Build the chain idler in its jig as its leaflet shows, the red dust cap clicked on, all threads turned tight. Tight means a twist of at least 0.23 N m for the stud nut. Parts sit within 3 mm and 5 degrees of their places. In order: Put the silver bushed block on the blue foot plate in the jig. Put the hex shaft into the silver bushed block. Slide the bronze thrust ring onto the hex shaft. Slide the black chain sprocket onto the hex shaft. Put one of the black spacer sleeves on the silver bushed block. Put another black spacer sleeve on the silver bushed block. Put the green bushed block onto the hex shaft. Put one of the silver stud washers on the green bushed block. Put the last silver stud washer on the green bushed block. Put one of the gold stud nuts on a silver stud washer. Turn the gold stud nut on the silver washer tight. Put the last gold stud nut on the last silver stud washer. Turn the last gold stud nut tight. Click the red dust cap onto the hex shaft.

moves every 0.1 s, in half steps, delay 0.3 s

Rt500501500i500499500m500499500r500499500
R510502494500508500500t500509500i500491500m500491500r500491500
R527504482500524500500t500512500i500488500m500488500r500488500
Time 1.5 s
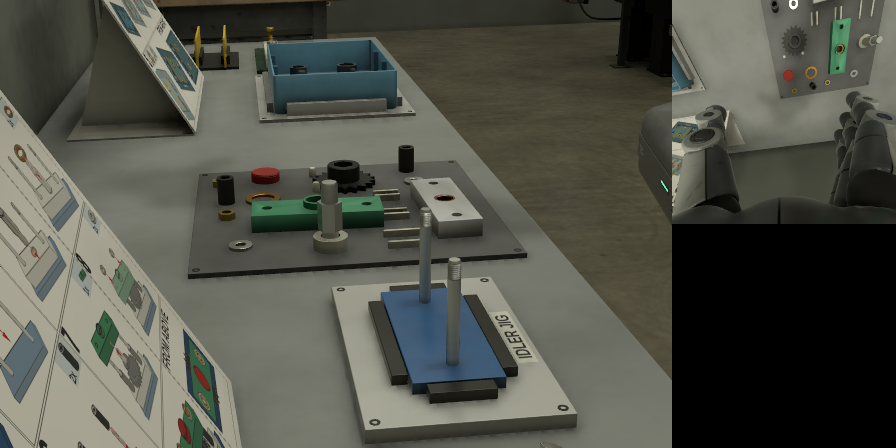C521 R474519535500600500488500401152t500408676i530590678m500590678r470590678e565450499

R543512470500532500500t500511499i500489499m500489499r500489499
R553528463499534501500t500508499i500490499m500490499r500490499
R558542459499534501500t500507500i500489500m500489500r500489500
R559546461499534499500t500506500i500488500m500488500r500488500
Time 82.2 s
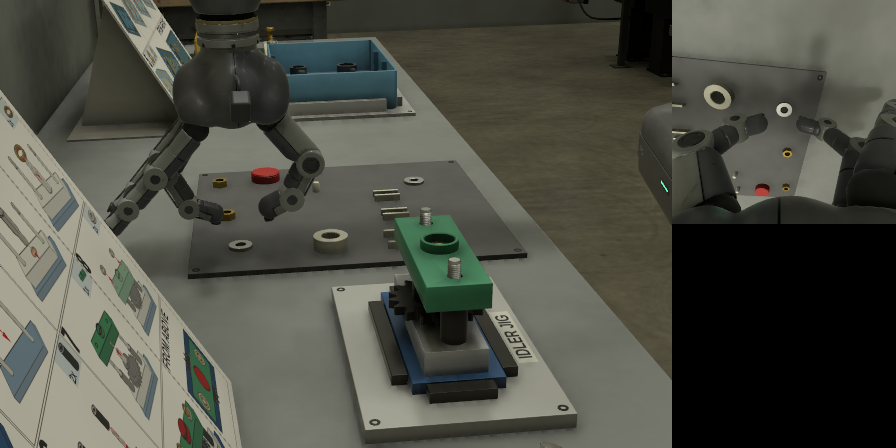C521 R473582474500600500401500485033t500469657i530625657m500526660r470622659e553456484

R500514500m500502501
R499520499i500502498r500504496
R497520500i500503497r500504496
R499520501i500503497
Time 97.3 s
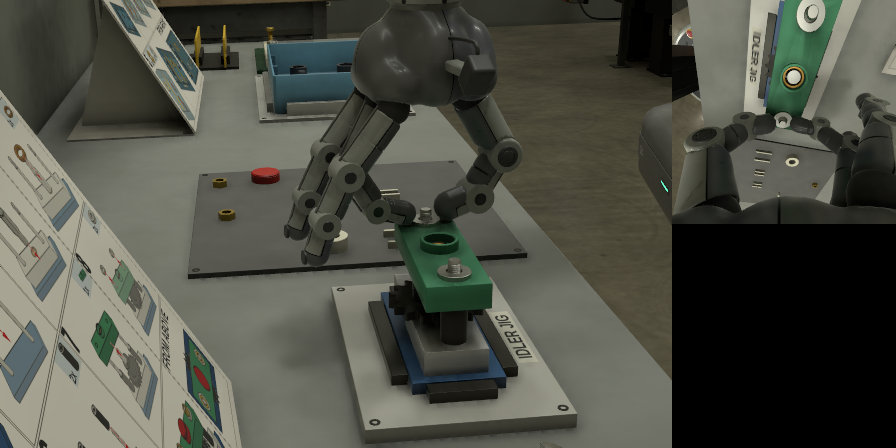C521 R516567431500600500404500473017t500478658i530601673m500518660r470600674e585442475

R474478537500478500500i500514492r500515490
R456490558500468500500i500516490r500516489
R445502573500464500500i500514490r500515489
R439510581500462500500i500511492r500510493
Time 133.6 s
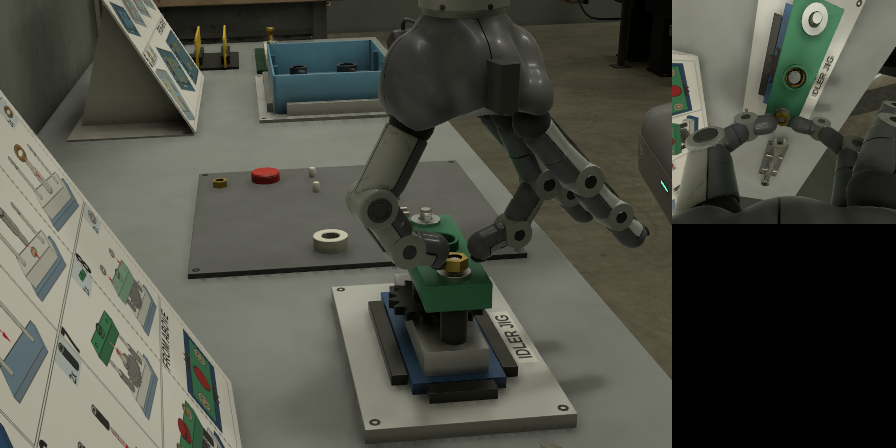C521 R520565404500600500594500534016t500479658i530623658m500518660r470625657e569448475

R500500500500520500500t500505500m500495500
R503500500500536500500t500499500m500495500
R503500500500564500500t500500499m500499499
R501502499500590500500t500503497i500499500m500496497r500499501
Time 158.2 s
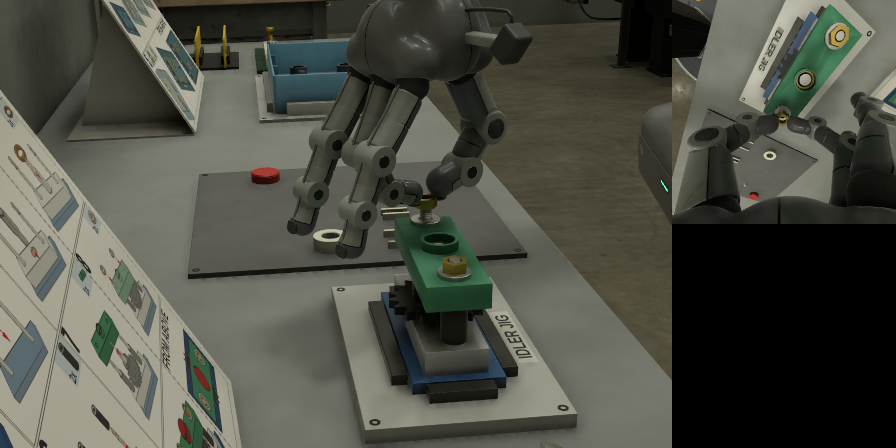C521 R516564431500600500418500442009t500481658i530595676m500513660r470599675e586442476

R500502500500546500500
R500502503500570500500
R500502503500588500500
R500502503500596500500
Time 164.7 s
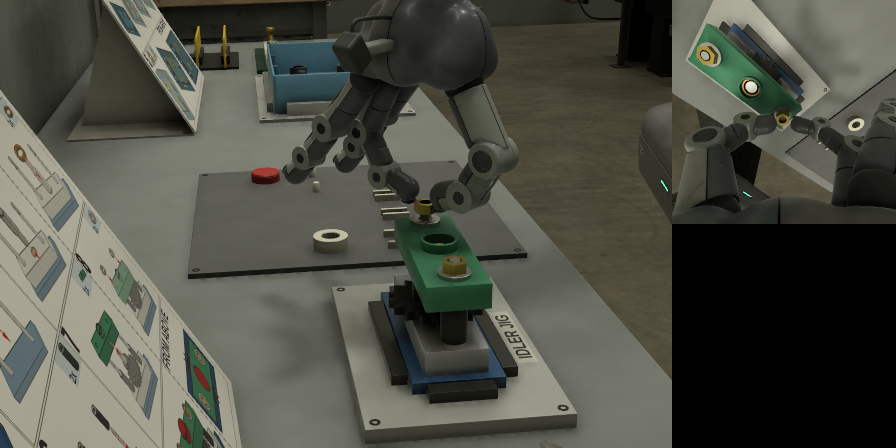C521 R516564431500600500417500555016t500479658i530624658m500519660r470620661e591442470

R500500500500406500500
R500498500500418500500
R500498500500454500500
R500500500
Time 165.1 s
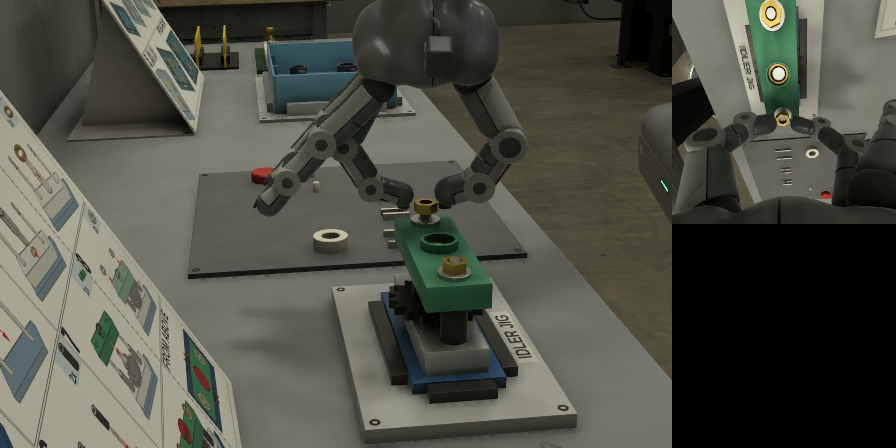C521 R516564431500600500401500485016t500479658i530625657m500519660r470624657e590442470

hold
hold
R500500500500502500500t500505500m500495500
R500500500500506500500
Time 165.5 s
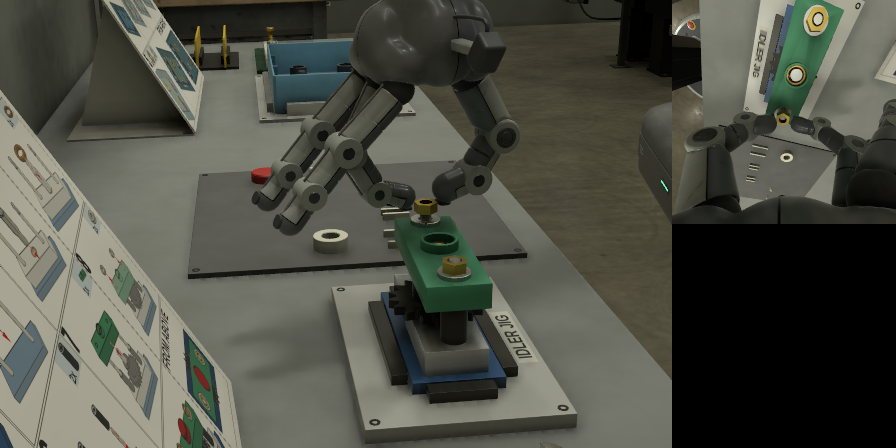C521 R516564431500600500406500465016t500479658i530625657m500519660r470625657e590442471

R500500500500518500500t500505500m500495500
R500500500500534500500t500499500m500495500
R500500500500560500500t500500499m500498499e503502492
R500502500500586500500t500503498i500496504m500495497r500497503
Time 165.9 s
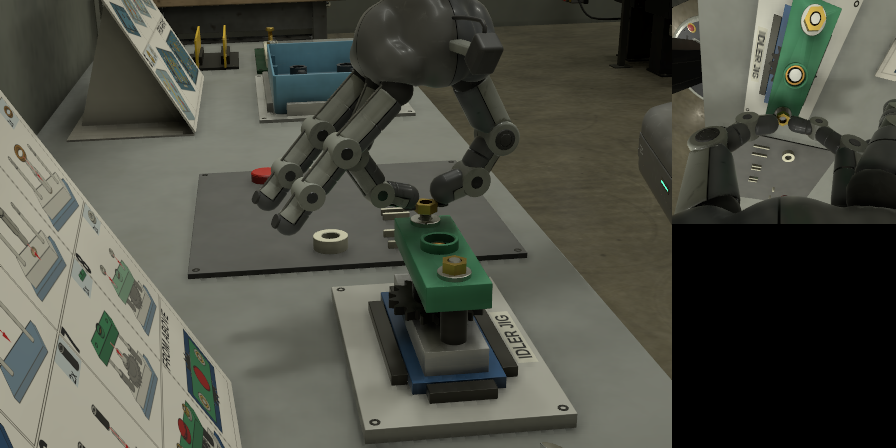C521 R516564431500600500404500472010t500481658i530625657m500514660r470625657e590442471

R501502501500596500500t500506496i500493506m500492495r500493506
R500500503500598500500t500507496i500493506m500491495r500493506
R501500501500598500500i500492506m500490495r500492506
R501500501500598500500i500492506r500492506
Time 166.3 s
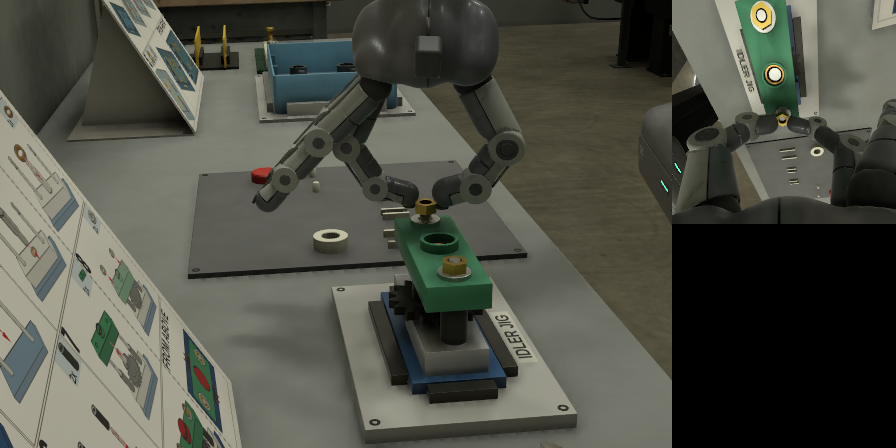C521 R516564431500600500404500530010t500481658i530622660m500514660r470622659e591442469

R501500501500596500500i500492506r500492506
R501500501500596500500i500492505r500492505
R501500501500598500500i500492505r500492505
R501500501500598500500i500492505r500493504
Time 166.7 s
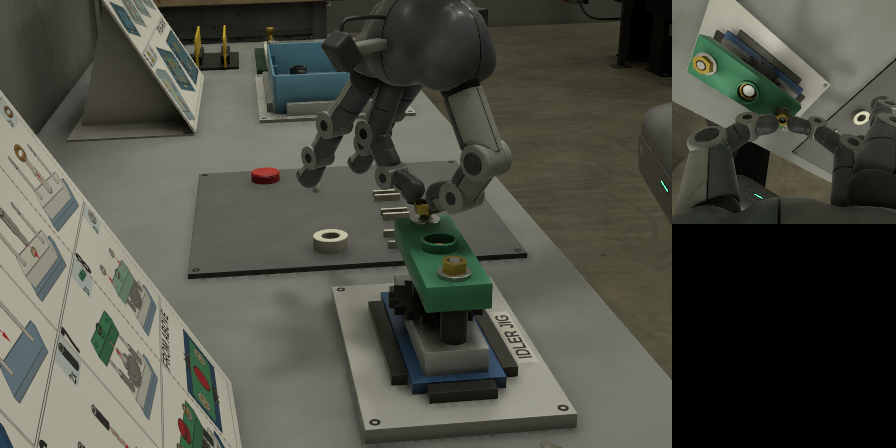C521 R516564432500600500451500587009t500481658i530612667m500514660r470612667e591442469

R501500501500598500500i500492505r500492504
R500500500500596500500
R500500500500596500500i500497501r500494503e506500489
R500500500500598500500i500499500r500494503
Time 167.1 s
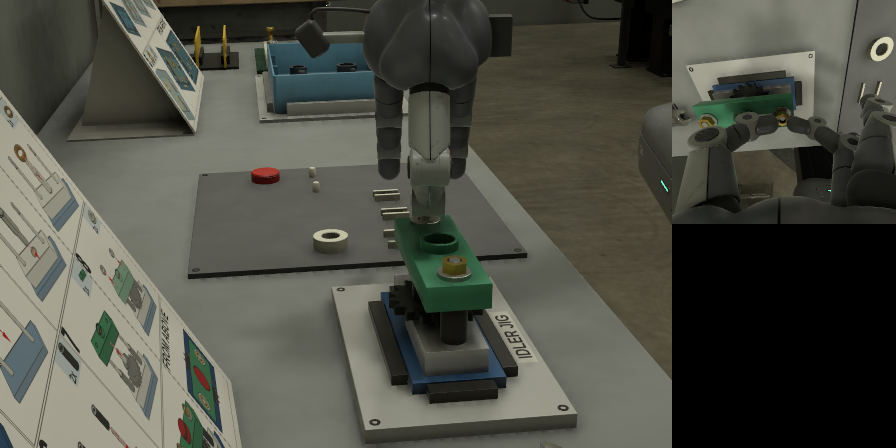C521 R517564432500600500524500597009t500481658i530603673m500514660r470603672e592442469

R500500500500598500500i500499500
R500500500500590500500i500497501
R500500500500556500500
Ri500496501
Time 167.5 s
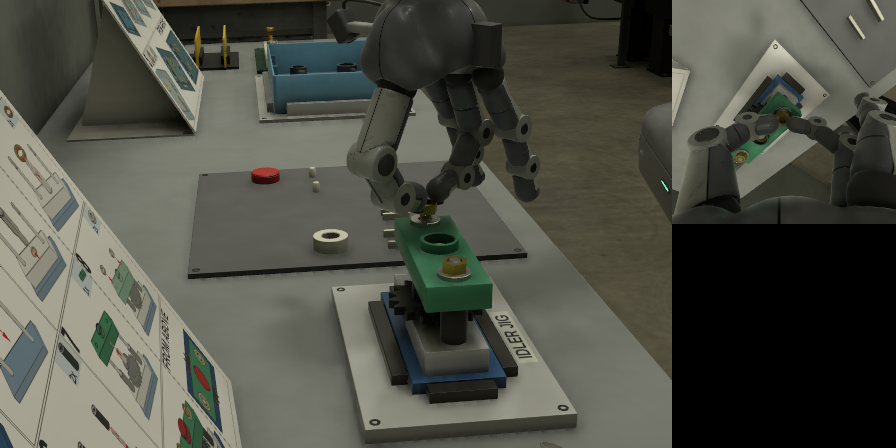C521 R517564431500600500584500555009t500481658i530599674m500514660r470596676e593442467

hold
hold
R499500501500498500500t500504498i500501500m500495497
R499500501500494500500t500499500m500499500
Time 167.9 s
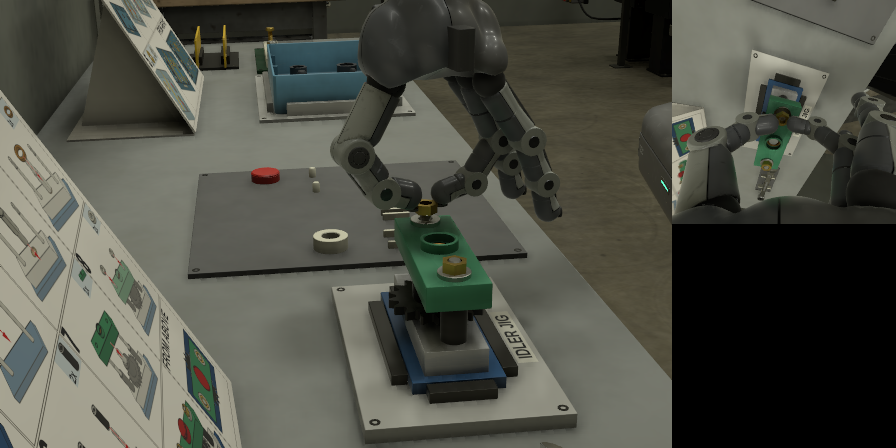C521 R517564431500600500595500533009t500481658i530594676m500514660r470595676e593442467

R499500501500482500500t500498500m500501500
R499502501500466500500t500497500m500503500
R499502501500438500500t500497500m500503500
R500500500500414500500t500499500m500503500
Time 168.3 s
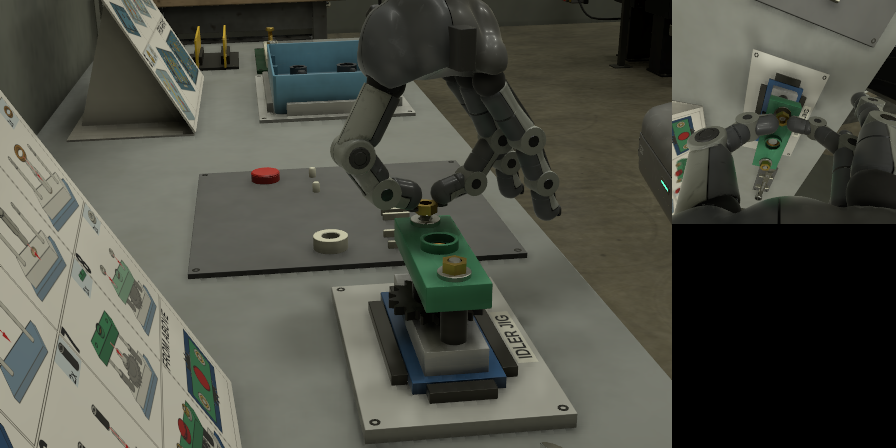C521 R517564431500600500592500539010t500480658i530596676m500514660r470595676e593442467

R500498500500404500500
R499500501500402500500i500511494m500502500r500511494
R499500501500400500500i500517491r500517491
R500500500500400500500i500517490r500520488
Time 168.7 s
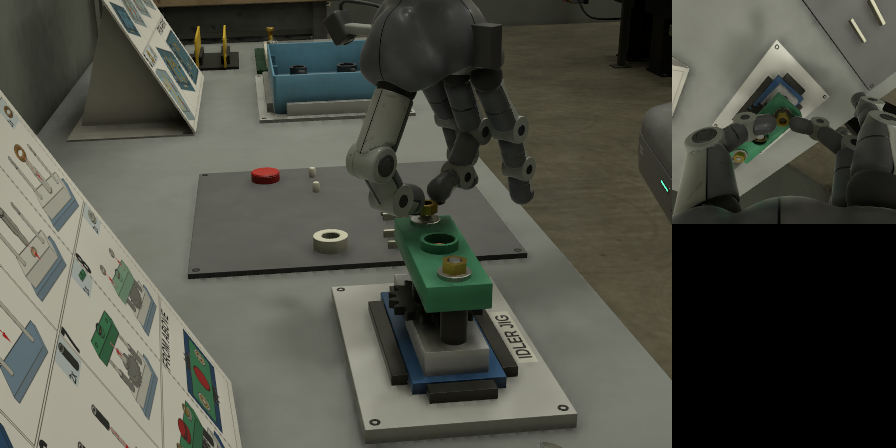C521 R517564432500600500555500584015t500478658i530595676m500517660r470595676e592442468

R500500500500402500500t500501500i500516489r500516489
R499500501500402500500i500513490r500512490
R497500500499402499500i500510492r500509493
R499500499499402499500
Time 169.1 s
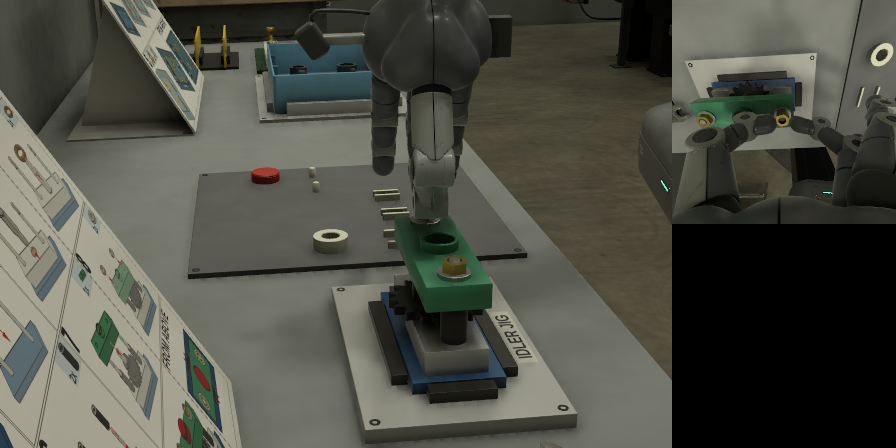C521 R517564432500600500482500598016t500479658i530614665m500519660r470615665e591442469

R500500500500402500500
R500498500500402500500
R500498500500402500500r500500499
R499500499500402500500
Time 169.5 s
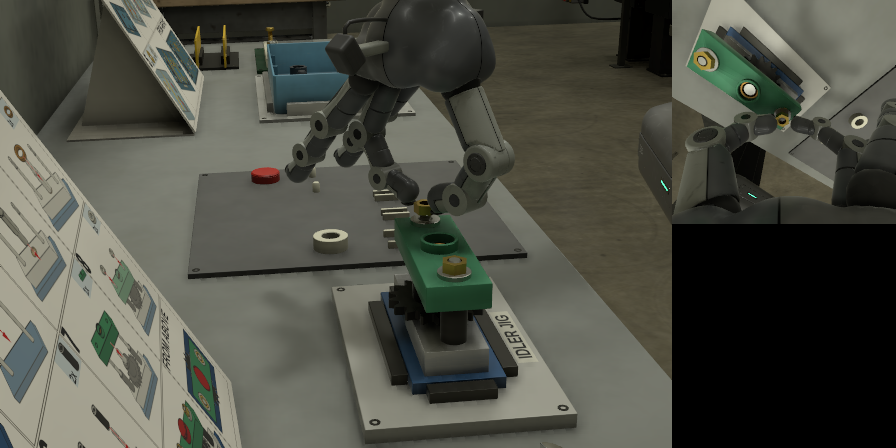C521 R516564432500600500419500558016t500479658i530624658m500519660r470624658e590442470

R500500497500402500500i500501499r500502498
R501500499500410500500r500503497
R500500500500444500500r500503497
Rr500505496
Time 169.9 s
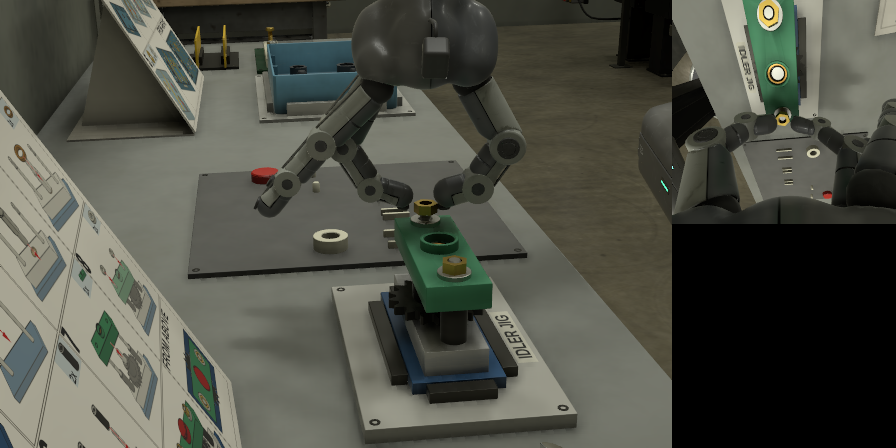C521 R516564431500600500401500486016t500479658i530624657m500519660r470620661e590442470

R499500501500498500500
Rr500505496
R501500501
hold
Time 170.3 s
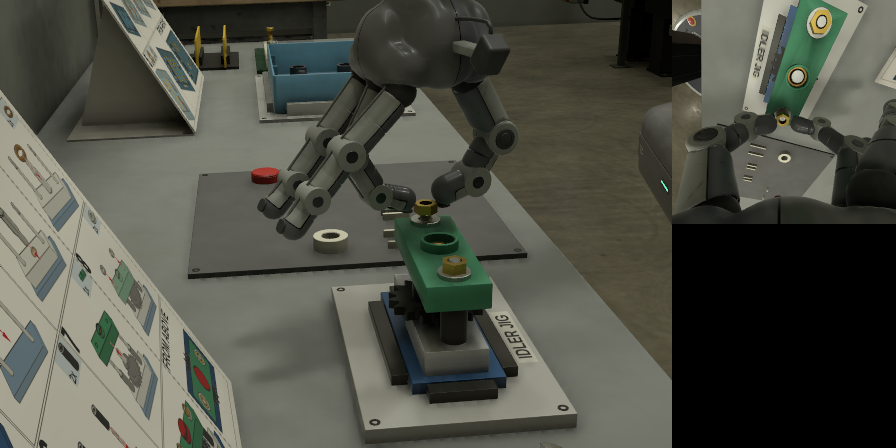C521 R516564431500600500408500462016t500479658i530625657m500519660r470622659e590442470

hold
R500500500500502500500t500505500m500495500
R500500500500506500500e505500493
R500500500500518500500t500505500m500495500
R500500500500534500500t500499500m500498500
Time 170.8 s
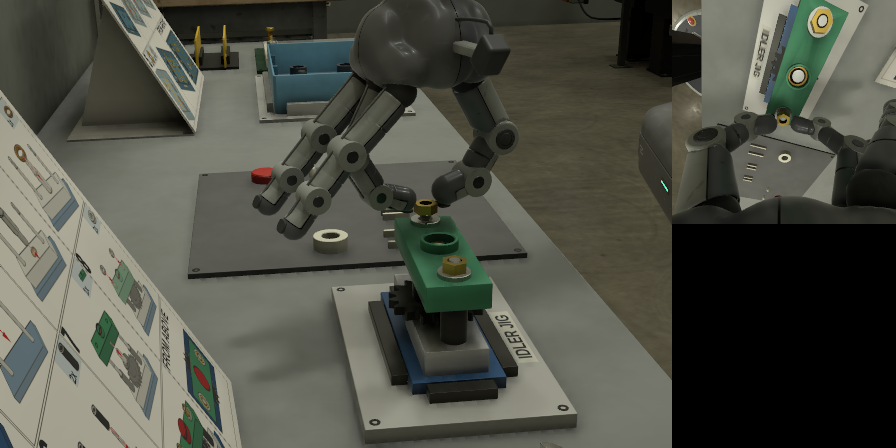C521 R516564431500600500407500462016t500479658i530625657m500518660r470625657e590442471

R499500501500562500500t500501498i500498501m500496497r500498501
R499502501500586500500t500502498i500494505m500495497r500496504
R500502500500598500500t500504497i500493506m500495497r500493506
R500500500500598500500t500505498m500494498r500492506
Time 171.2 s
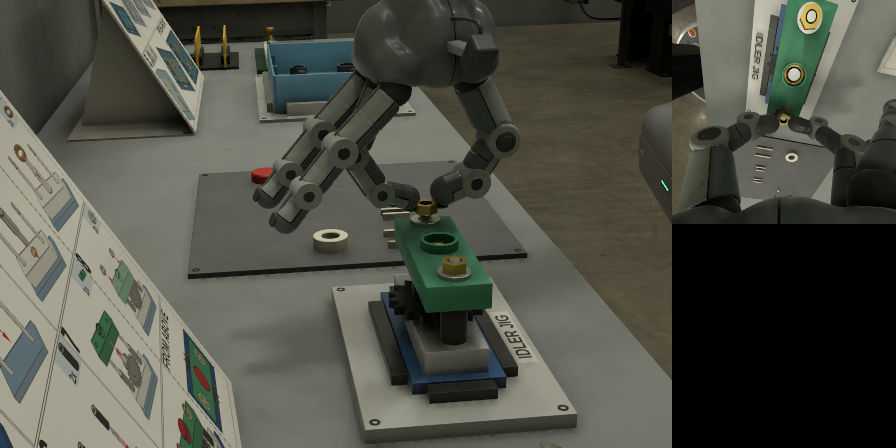C521 R516564431500600500402500482010t500481659i530625657m500515661r470625657e590442470

R500500500500598500500t500505497i500492506m500494497r500492506
R501500501500598500500t500506497i500492506m500493497r500492506
R501500501500598500500i500492505m500492496r500492505
R501500501500598500500t500507497i500492505r500492505
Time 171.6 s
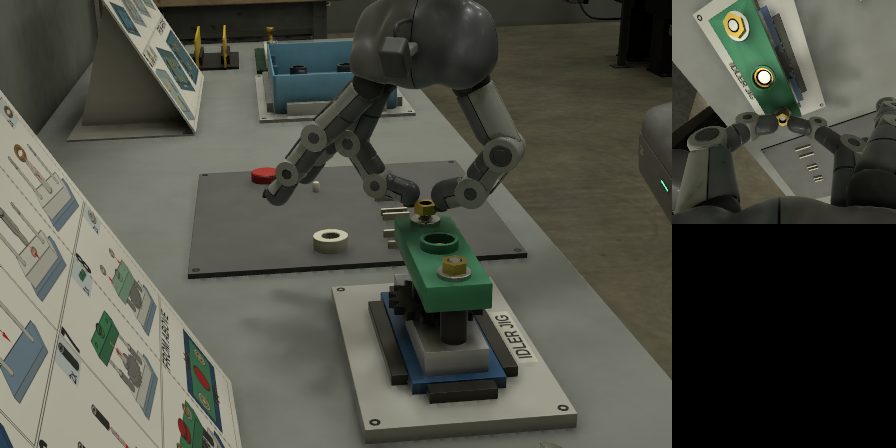C521 R516564431500600500415500553009t500481658i530618663m500514660r470616664e591442469

R501500501500598500500t500507496i500492505m500491495r500492505
R501500501500598500500i500492505r500492505
R500502500500598500500i500492505r500492505
R500500500500598500500i500493504r500494503e505502490
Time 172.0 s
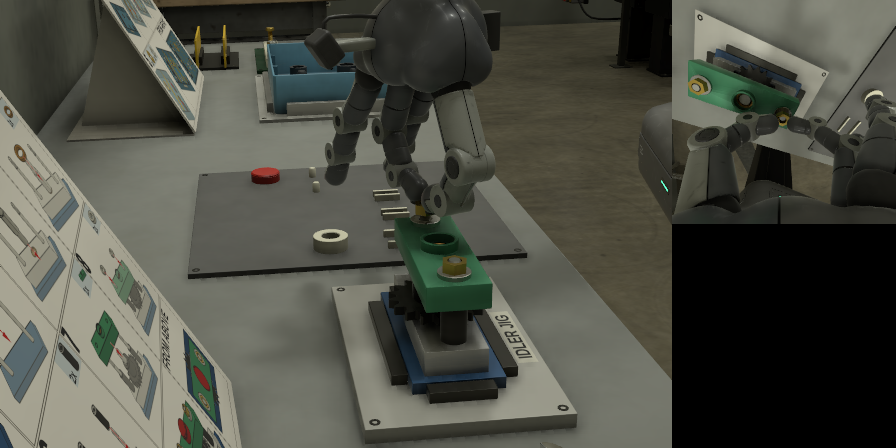C521 R517564432500600500475500597009t500481658i530608669m500514660r470607670e591442469

R500500500500600500500
R500500500500598500500
R500500500500598500500i500498501r500497501
R500500500500592500500
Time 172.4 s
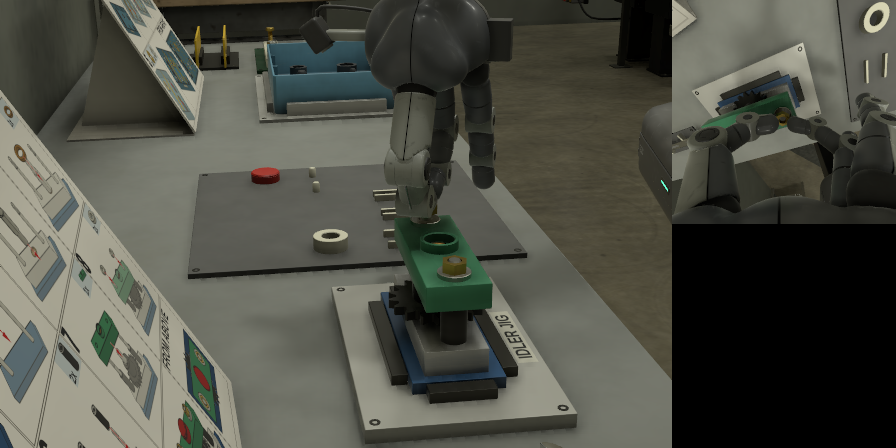C521 R517564431500600500549500587009t500481658i530599675m500514660r470598675e592442468

R500500500500556500500
R500500503500518500500
hold
hold
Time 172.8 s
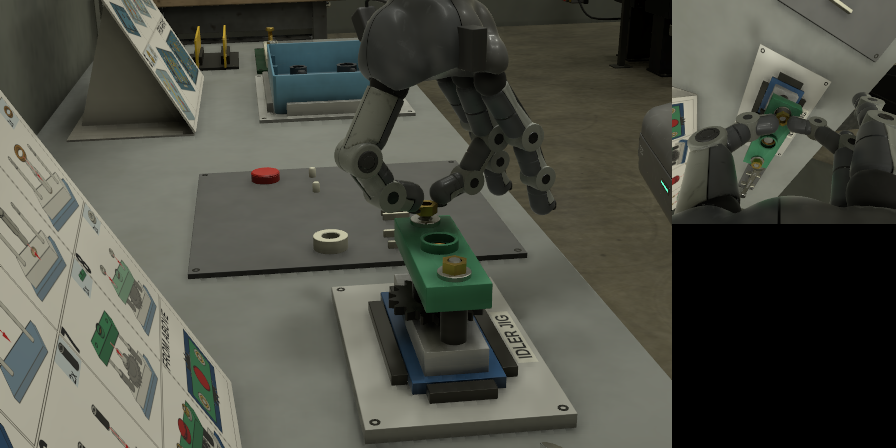C521 R517564431500600500593500536009t500481658i530597676m500514660r470595676e593442467

R500500503500496500500t500505497m500493497
R500500503500492500500t500502499m500498499
R500500503500482500500t500499500m500501500
R500500503500466500500t500498500m500502500
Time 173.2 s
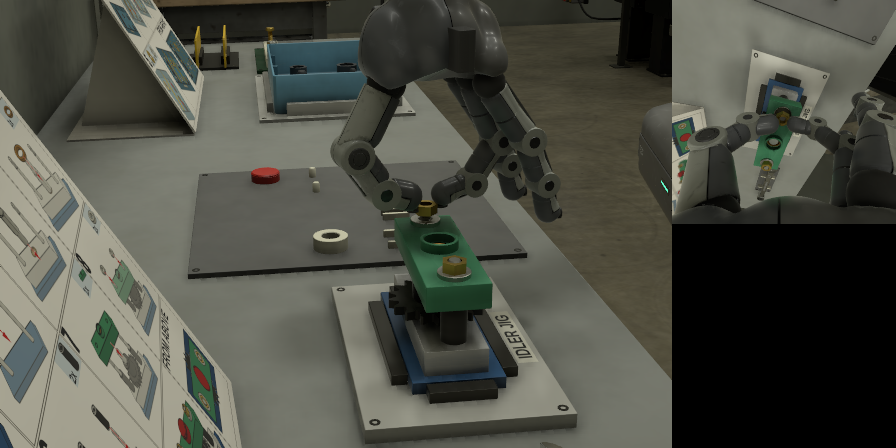C521 R517564431500600500594500533009t500481658i530597676m500514660r470595676e593442467

R499502501500438500500t500496500m500503500
R500500500500412500500t500497500m500503500
R500500500500402500500t500499500i500508496m500503500r500508496
R499500501500402500500i500516490r500519490
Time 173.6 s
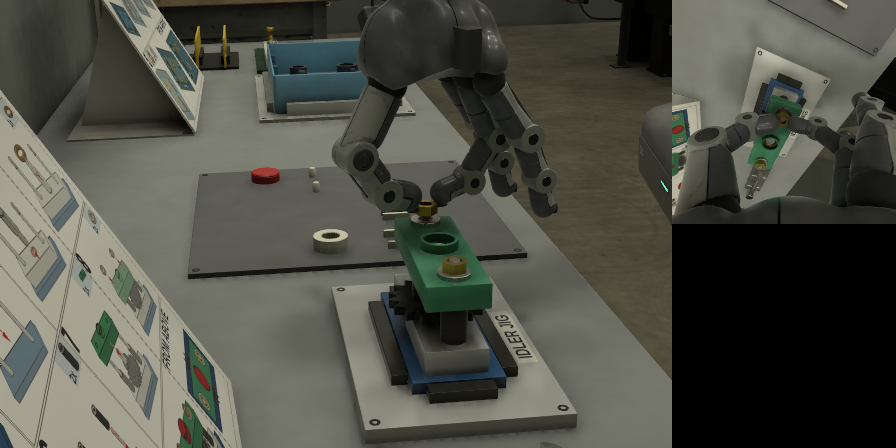C521 R517564432500600500586500551011t500480658i530597676m500515660r470595676e592442468

R499500501500402500500t500501500i500521487r500520488
R499500499500400500500i500518487r500516489
R499498499500402500500i500512491r500506495
R499498501500402500500r500506495
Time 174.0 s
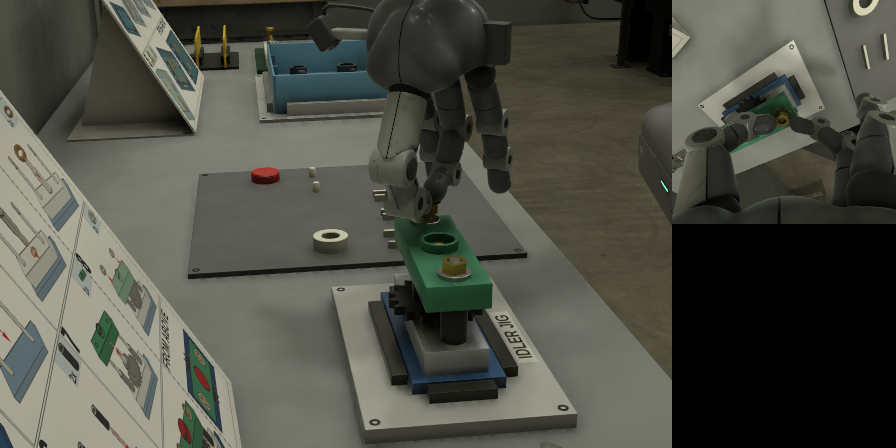C521 R517564432500600500529500596016t500478658i530607670m500518660r470609669e591442469

R499500501500402500500i500505496
R500500500500400500500i500504496
R499500499500402500500
R499500499500402500500i500503497r500506495
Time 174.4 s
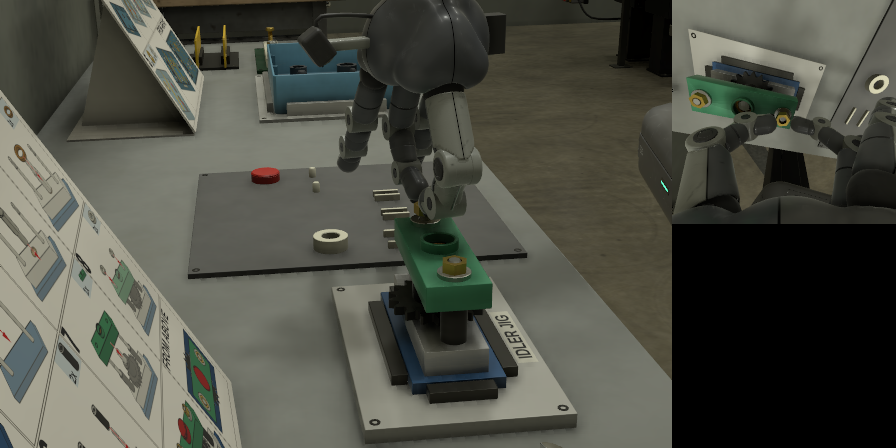C521 R516564432500600500454500589016t500479658i530622660m500518660r470615665e591442469

R500500500500402500500i500503497
R500500500500402500500r500504497e502500496
R500500500500402500500r500505496
R500500497500408500500r500505496
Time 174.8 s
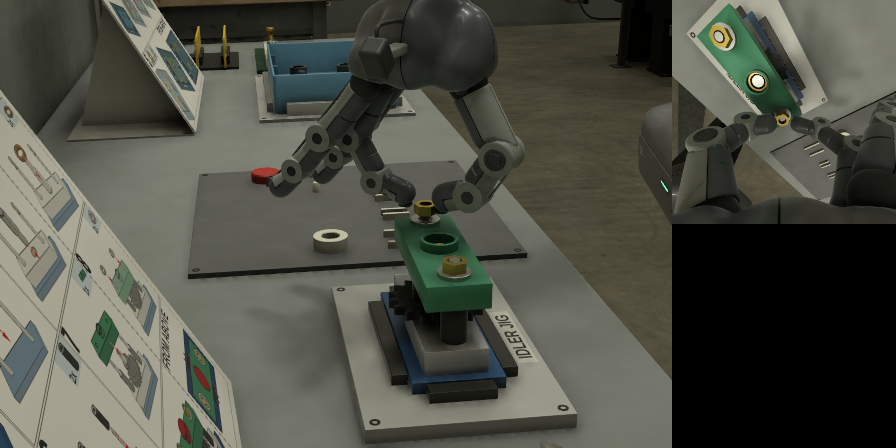C521 R516564431500600500405500533016t500479658i530621660m500519660r470617664e590442470

R500500500500444500500i500503497r500505495
R500498500500482500500
hold
R500500500i500503497
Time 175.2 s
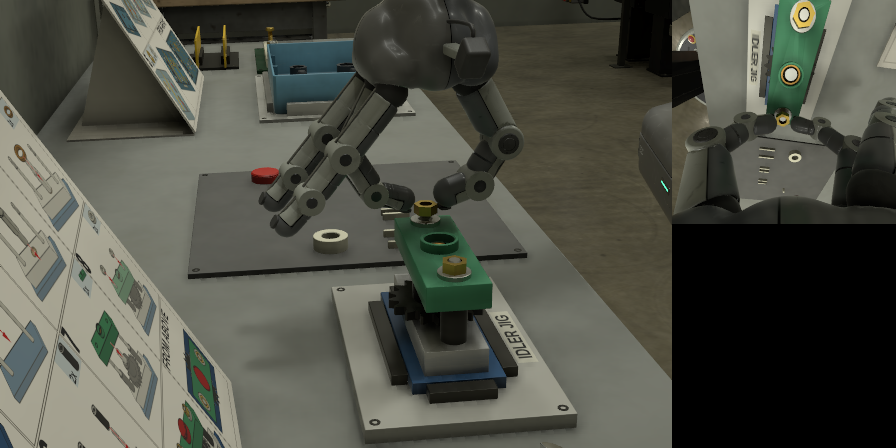C521 R516564431500600500407500464016t500479658i530620661m500519660r470622660e590442470

Rt500504500i500505495m500496500r500501499
Rt500505500i500506495m500495500
R500500500500506500500t500505500m500495500
R500500500500518500500t500499500m500495500
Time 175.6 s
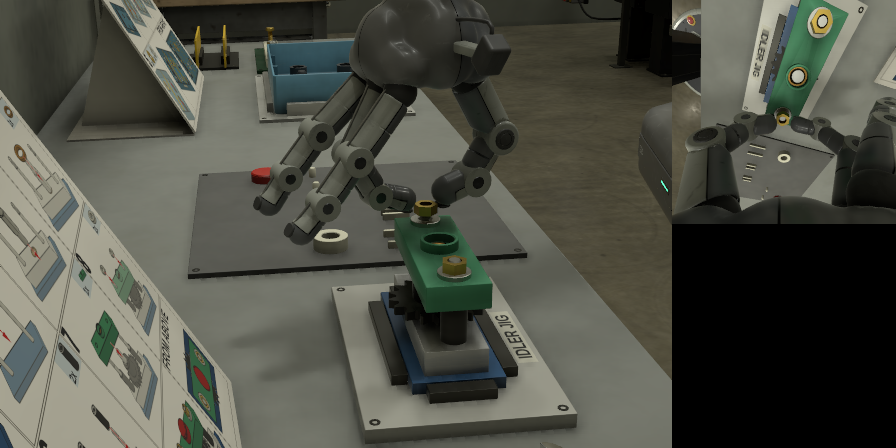C521 R516564431500600500408500462016t500479658i530619662m500518660r470624657e590442470

R500500500500534500500t500501499m500498499r500500501
R500502500500562500500t500503497i500499501m500495497r500497503
R501502501500586500500i500496503m500496497r500494505
R500500503500596500500t500505498i500494505m500494497r500493506
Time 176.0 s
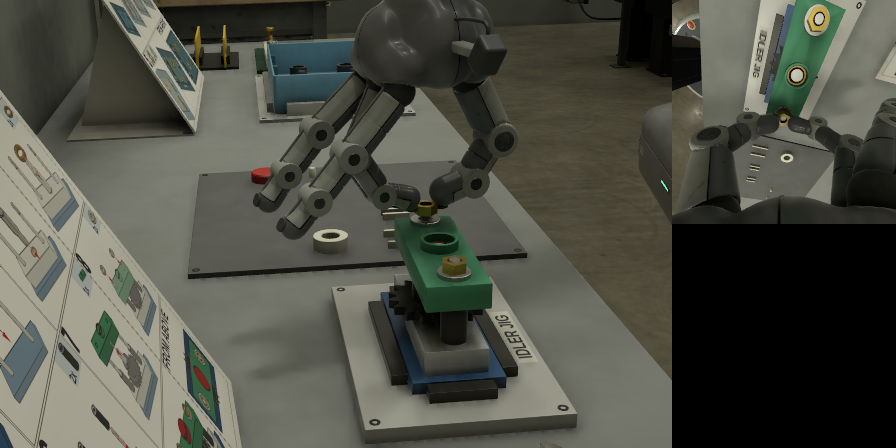C521 R516564431500600500404500471010t500481659i530624658m500514661r470625657e590442470

R500500503500598500500t500505498i500494505m500493497r500492506
R500500503500598500500i500492506r500492506
R501500501500598500500t500506497i500492506m500492496r500492506
R501502501500598500500i500493505m500491496r500492505
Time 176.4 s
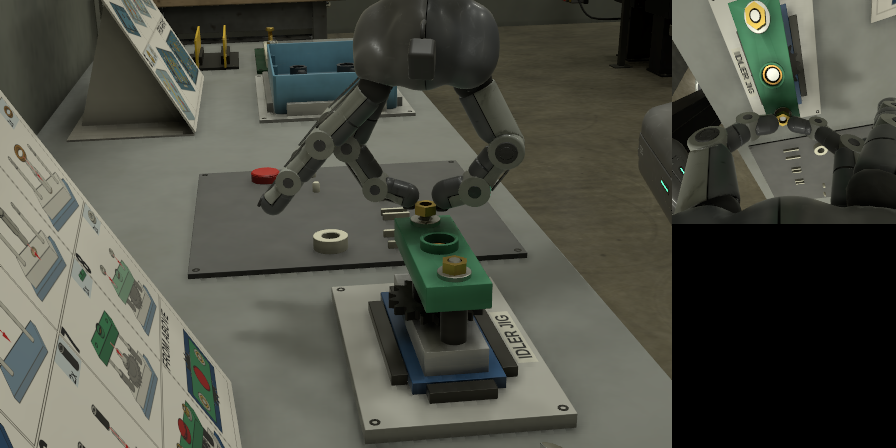C521 R516564431500600500406500535009t500481658i530619662m500514660r470619662e591442469

R501502501500598500500t500507496i500492505m500490495r500492505
R501502501500598500500i500493504r500492505
R500502500500598500500i500494504r500492505
R500502500500598500500i500493504r500492504e505500490
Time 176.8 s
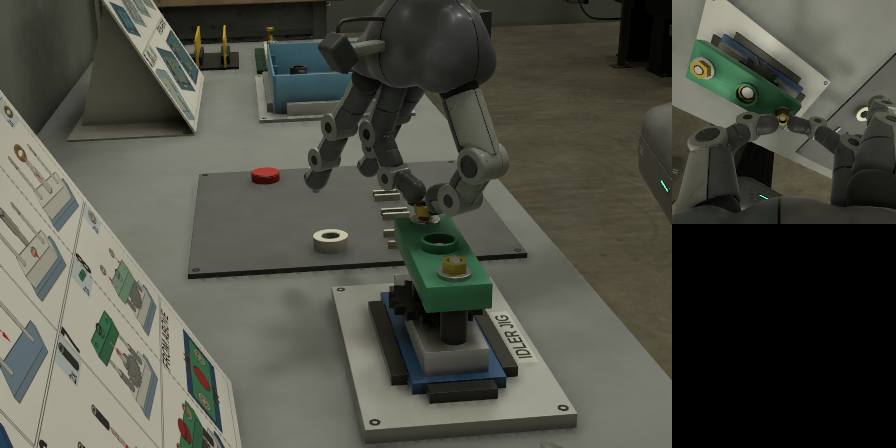C521 R517564432500600500456500590009t500481658i530611668m500514660r470609669e591442469

R500502500500598500500
R500502500500598500500
R500502500500598500500i500498501r500497501
R500502500500598500500i500498501r500497501
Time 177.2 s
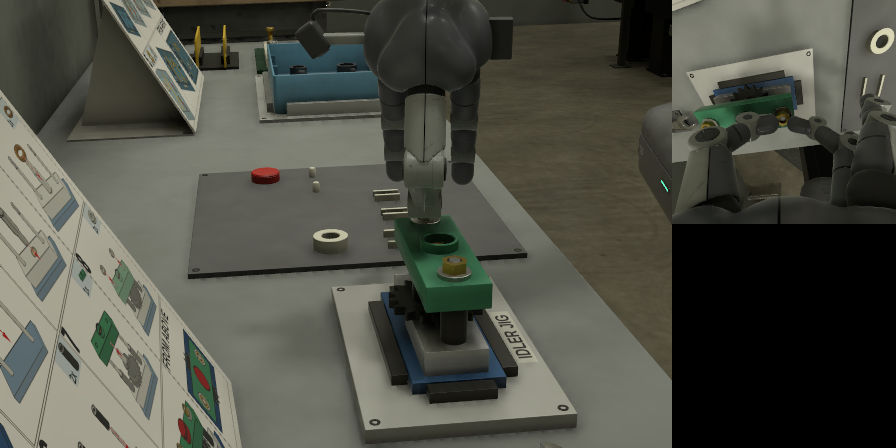C521 R517564431500600500530500595009t500481658i530602673m500514660r470599674e592442468

R500502500500592500500
R500502500500558500500
hold
hold
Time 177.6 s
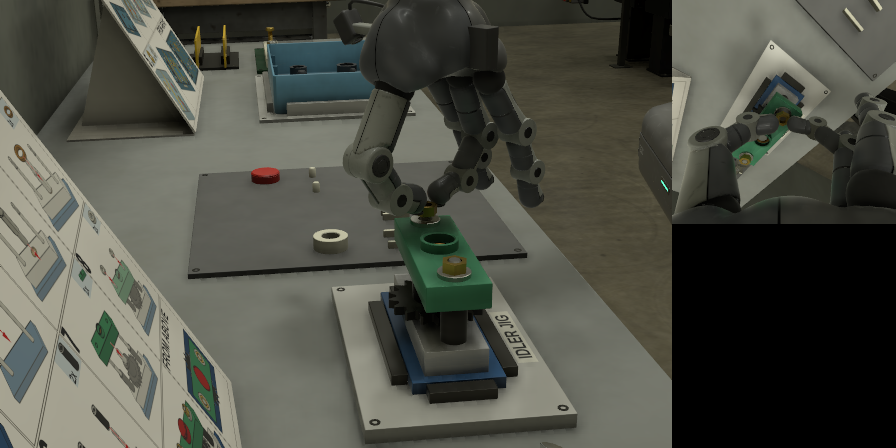C521 R517564431500600500587500549009t500481658i530599675m500514660r470595676e592442467

hold
R500502503500496500500t500504498i500499500m500495497
R500502503500492500500t500499500i500501500m500499500
R500502503500482500500t500498500i500501500m500502500
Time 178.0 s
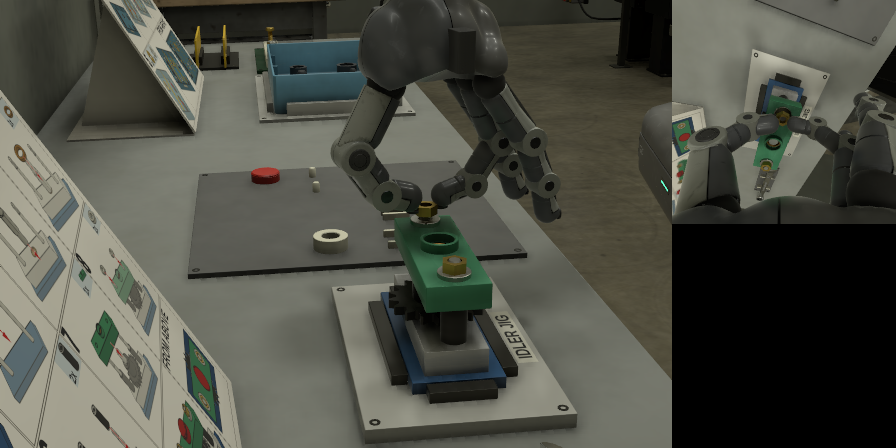C521 R517564431500600500594500533009t500481658i530599675m500514660r470595676e592442467

R500502503500466500500t500497500m500503500
R499502501500436500500t500497500i500499500m500504500
R499500501500412500500
R500498500500402500500
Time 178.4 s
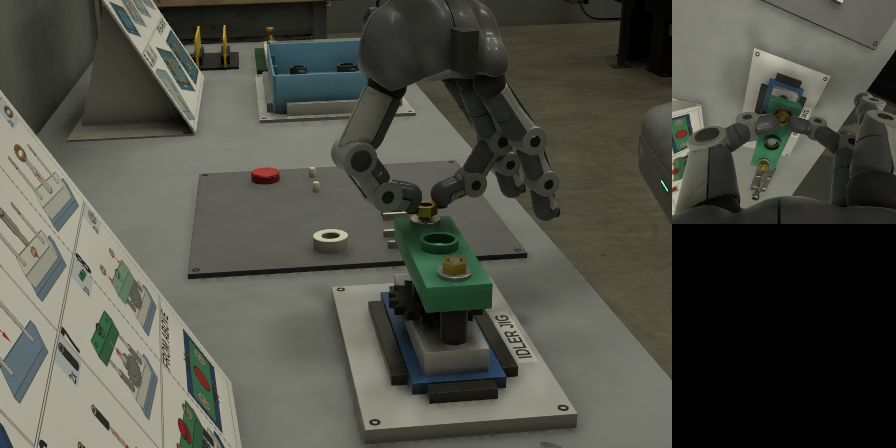C521 R517564432500600500591500542011t500480658i530600675m500515660r470595676e592442467

R500498500500402500500
R497500500500402500500t500501500i500511494m500501500r500512494
R497500500500400500500i500516490r500517491
R499500501500400500500i500516490r500521488
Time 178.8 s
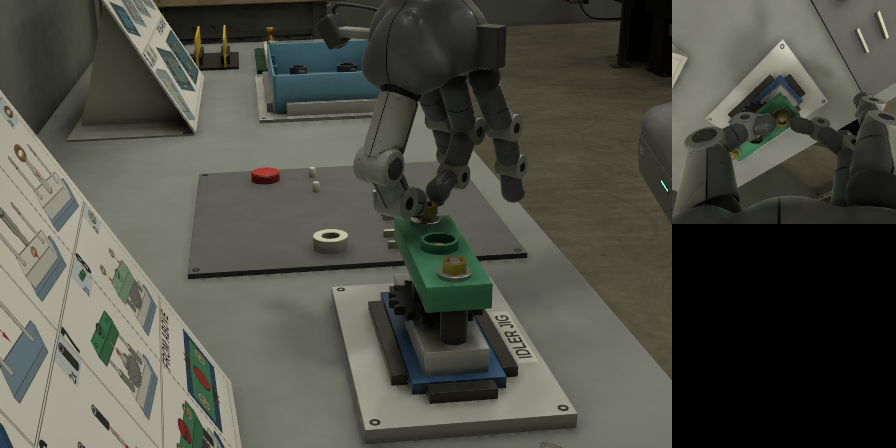C521 R517564432500600500545500589016t500478658i530598675m500518660r470595676e591442468

R500500500500402500500i500514490r500518488
R499500499500402500500i500511491r500512491
R499500499500402500500
R500500500500402500500i500504496r500503497e500500497
